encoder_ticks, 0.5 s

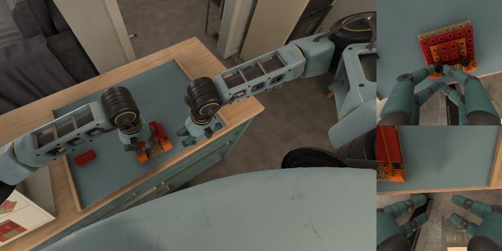R joints 85 47 -110 131 -109 74 -12, 320 -130 915, 0 0 -100, 17 -99 0, 38, tips 18 -27 112, 19 27 111, -19 27 111, -19 -27 112. L joints 54 30 -78 116 -121 99 -15, 355 61 915, 0 4 -100, -10 -99 -4, 9, tips 18 12 131, 19 -13 131, -19 -5 128, -19 5 128. Torso joints 766. Base. Head -19 63. Camera 113 -21 1446, 43 -15 -89, -33 -95 0
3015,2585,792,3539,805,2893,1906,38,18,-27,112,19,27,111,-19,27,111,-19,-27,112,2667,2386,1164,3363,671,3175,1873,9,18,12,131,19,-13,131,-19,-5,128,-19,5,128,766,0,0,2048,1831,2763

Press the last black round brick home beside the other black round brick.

3015,2584,792,3538,805,2893,1906,38,19,-27,112,19,28,112,-19,27,112,-19,-27,112,2667,2382,1162,3358,668,3173,1873,0,18,-5,123,19,15,114,-19,13,118,-19,-12,117,766,0,0,2048,1831,2763
